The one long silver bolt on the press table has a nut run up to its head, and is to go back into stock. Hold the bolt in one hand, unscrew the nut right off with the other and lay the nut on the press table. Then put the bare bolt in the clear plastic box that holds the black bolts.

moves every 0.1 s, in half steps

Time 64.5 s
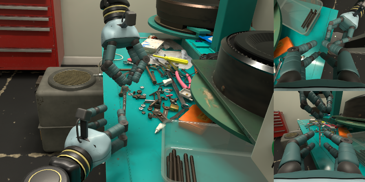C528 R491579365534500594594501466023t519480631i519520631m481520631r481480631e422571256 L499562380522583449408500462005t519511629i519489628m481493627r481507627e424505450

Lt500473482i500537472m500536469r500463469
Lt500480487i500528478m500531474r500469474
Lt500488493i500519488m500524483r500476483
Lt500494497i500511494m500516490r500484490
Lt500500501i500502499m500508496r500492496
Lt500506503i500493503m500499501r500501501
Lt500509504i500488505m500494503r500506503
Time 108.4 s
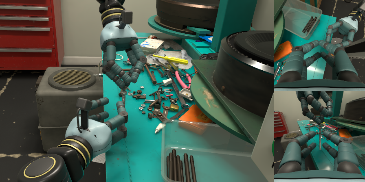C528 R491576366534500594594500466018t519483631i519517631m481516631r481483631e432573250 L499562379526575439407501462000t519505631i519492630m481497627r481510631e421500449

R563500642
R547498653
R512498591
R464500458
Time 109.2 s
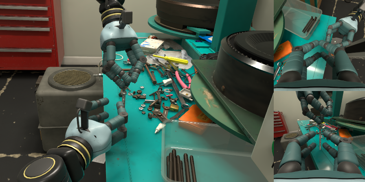C528 R491576366534500594594500466018t519483631i519517631m481516631r481483631e434573249 L499562379526575439407501462000t519505631i519492630m481497627r481510631e421500449

R563500642 Lm500499501
R547498653
R510498593
R466500460
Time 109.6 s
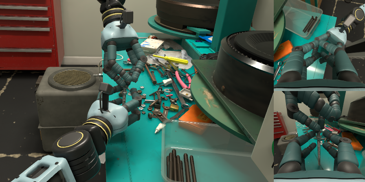C528 R498576386534499594594500466018t519483631i519517631m481516631r481483631e441575268 L500562381526574438407501462000t519505631i519492630m481497627r481509630e421500449

R437500355e450484355
R450500345e471480341
R478496393e500482388
R501496454e517490447
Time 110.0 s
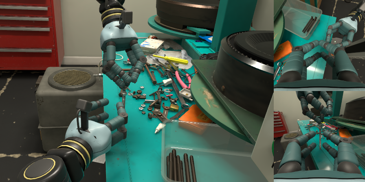C528 R491576366534500594594500466018t519483631i519517631m481516631r481483631e435573248 L499562379526575438407501462000t519505631i519492630m481497627r481509630e421500449

hold
hold
hold
hold
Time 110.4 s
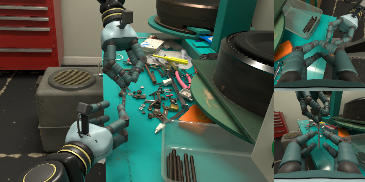C528 R492576364534500594594500466018t519483631i519517631m481516631r481483631e436572246 L499562380526574438407501462000t519505631i519492630m481497627r481509630e421500449

R532500585 Lr500498499
R558500659 L500508497
R547498663
R509498597
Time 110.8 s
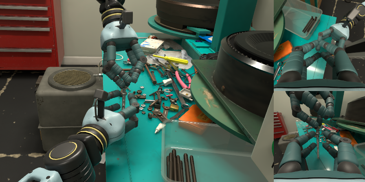C528 R498576381534499594594500466018t519483631i519517631m481516631r481483631e441575264 L500562380526575439407501462000t519505631i519492630m481497627r481510630e421500449

R463500463
R436500356 Lr500497499
R449500346
R486498409
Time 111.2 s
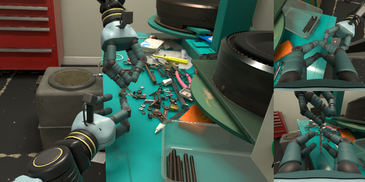C528 R492576370534500594594500466018t519483631i519517631m481516631r481483631e436573252 L499562380526575438407501462000t519505631i519492630m481497627r481510630e421500449

R534498540 Lt500499499
R563500642 Li500503499
R547498653
R510498593 Lt500498499
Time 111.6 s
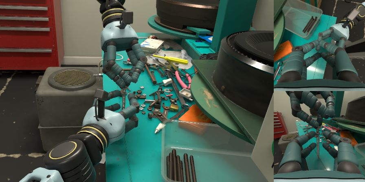C528 R498576382534499594594501466018t519483631i519517631m481516631r481483631e442575263 L500562380526574438407501462000t519506630i519492630m481497627r481510630e421500449

R463500460
R436502356
R450500345e479478337
R484498408e506484403
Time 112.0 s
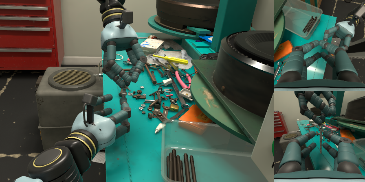C528 R492577370534500594594500466018t519483631i519517631m481516631r481483631e437573251 L499562380526575438407501462000t519506630i519492630m481497627r481510630e421500449

R533498536e519508543
R563498640
R549498654
R513498600
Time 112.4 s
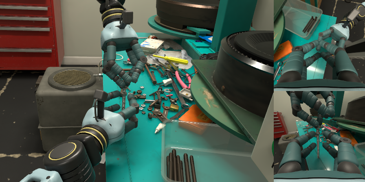C528 R498576381534499594594500466018t519483631i519517631m481516631r481483631e442575263 L500562380526574438407501462000t519506630i519492630m481497627r481510630e421500449

R467500471
R437502360 Li500504498
R448500344
R480498397
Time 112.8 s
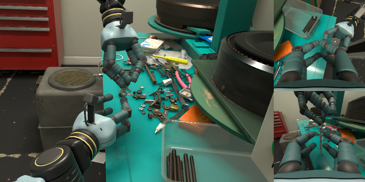C528 R492577371534500594594500466018t519483631i519517631m481516631r481483631e437574251 L499562380526575438407501462000t519506630i519493630m481497627r481510630e421500449

R530498527 Li500503499
R562498637
R550498655
R514498604
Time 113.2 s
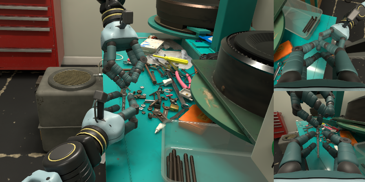C528 R497577377534499594594500466018t519483631i519517631m481516631r481483631e443575262 L500562380526575439407501462000t519506630i519493630m481497627r481510630e421500449

R467502474
R436500362e470482351
R447500342e499474325
R480498397
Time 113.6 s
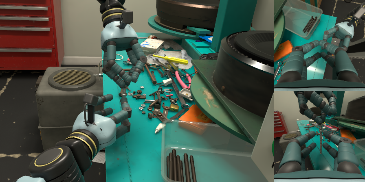C528 R492577371534500594594500466018t519483631i519517631m481516631r481483631e439573251 L499562380526575438407501462000t519506630i519493630m481497627r481510630e421500449

R530498527e530506527
R564500635
R550498655
R516498602
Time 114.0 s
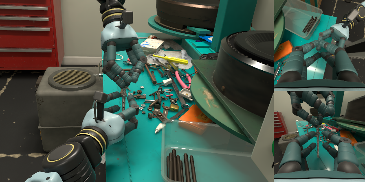C528 R498577381534499594594500466018t519483631i519517631m481516631r481483631e446575261 L500562380526575438407501462000t519506630i519493630m481497627r481510630e421500449

R467500474
R436502362
R447502342 Lt500497499
R480498397
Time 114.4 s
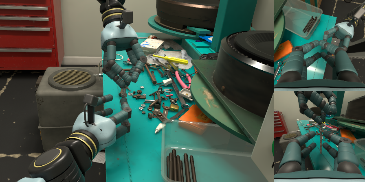C528 R492577371534500594594500466018t519483631i519517631m481516631r481483631e441573250 L499562380526575438407501462000t519506630i519493630m481497627r481510630e421500449

R530498527
R565498636
R550498655
R514498604
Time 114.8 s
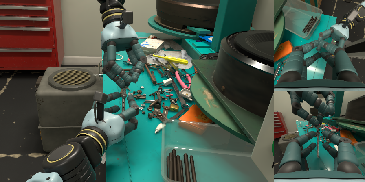C528 R497577377534499594594500466018t519483631i519517631m481516631r481483631e446575260 L500562380526575439407501462000t519505630i519492630m481497627r481510630e421500449

R467500474 Lt500498499
R436502362
R447500342
R477498387
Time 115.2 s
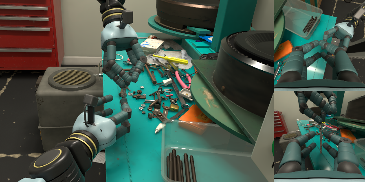C528 R493578374534500594594500466018t519483631i519517631m481516631r481483631e441573250 L499562380526574438407501462000t519505630i519492630m481497627r481510630e421500449

R501498447
hold
hold
hold
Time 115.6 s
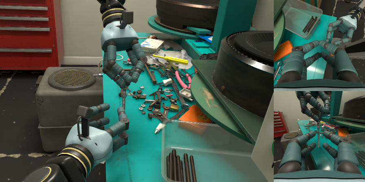C528 R492577364534500594594501466018t519483631i519517631m481516631r481483631e446571242 L500562380526574438407501462000t519505630i519492630m481497627r481510630e421500449

hold
hold
R533500587
R558500664
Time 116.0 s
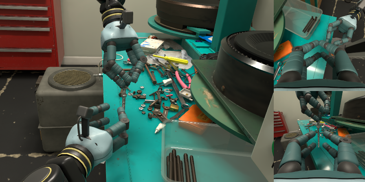C528 R493577366534500594594500466018t519483631i519517631m481516631r481483631e446572244 L499562380526575439407501462000t519505630i519492630m481497627r481510630e421500449

R549500672
R514500611
R466502473
R434502355
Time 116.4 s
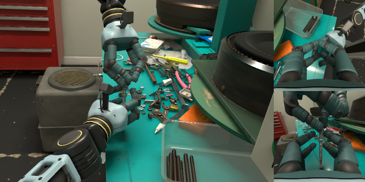C528 R498577387534499594594500466018t519483631i519517631m481516631r481483631e445575265 L500562381526574438407501462000t519505630i519492630m481497627r481510630e421500449

R445502335
R476498392
R528498525
R564500641
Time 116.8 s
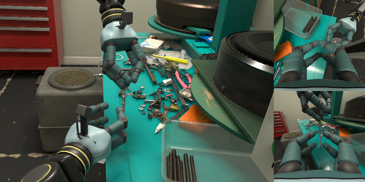C528 R491578366534500594594500466018t519483631i519517631m481516631r481483631e444572246 L499562379526575439407501462000t519505630i519492630m481497627r481510630e421500449

R555498665
R520498613
R470502483 Lr500498499
R435502361
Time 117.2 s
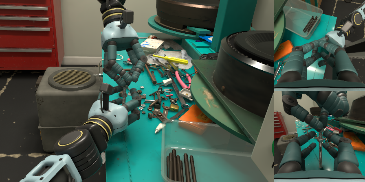C528 R498578386534500594594500466018t519483631i519517631m481516631r481483631e446575265 L500562381526574438407501462000t519505630i519492630m481497627r481510630e421500449

R441502333
R474498382 Lm500498502
R523498510
R565500631
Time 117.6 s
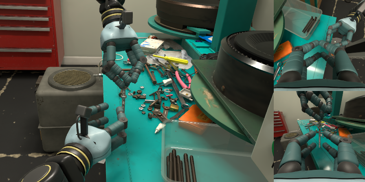C528 R492578367534500594594500466018t519483631i519517631m481517631r481483631e445572245 L499562379526575439407501462000t519505630i519492630m481497627r481510630e421500449

R555498665
R524498624
R476500498
R438502369
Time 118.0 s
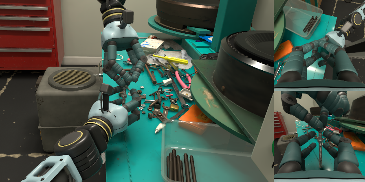C528 R499578387534499594594500466018t519483631i519517631m481517631r481483631e447575265 L500562381526574438407501462000t519505630i519492630m481498627r481510630e421500449

R440502332
R469500373 Lm500497502
R518498497
R561500623
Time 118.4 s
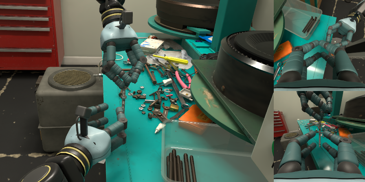C528 R492579367534500594594500466018t519483631i519517631m481517631r481483631e446572244 L499562379526575439407501462000t519505630i519492630m481497627r481510630e421500449

R560498665 Lt500499499
R528498632
R480500512 Lm500498502
R439502377
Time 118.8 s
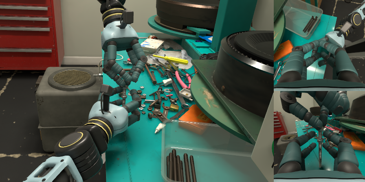C528 R499578387534499594594500466018t519483631i519517631m481517631r481483631e448575265 L500562381526574438407501462000t519506630i519493630m481497627r481510630e421500449

R438502330 Lt500498500
R464500366 Lr500497499
R514498486
R559500619
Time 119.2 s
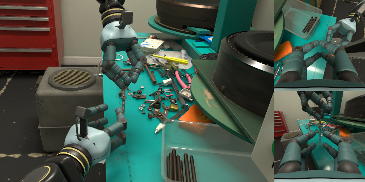C528 R492579366534500594594500466018t519483631i519517631m481517631r481483631e446572244 L499562379526575439407501462000t519506631i519493630m481498627r481511630e421500449

R560498665
R531498635
R482500513
R440502380
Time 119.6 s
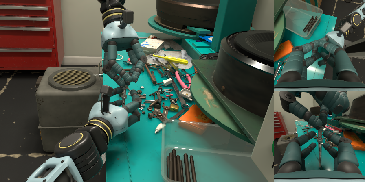C528 R499579387534499594594500466018t519483631i519517631m481517631r481483631e449574264 L500562381526574438407501462000t519506631i519493630m481498627r481511630e421500449

R437502332
R465500364
R514498486
R562500618
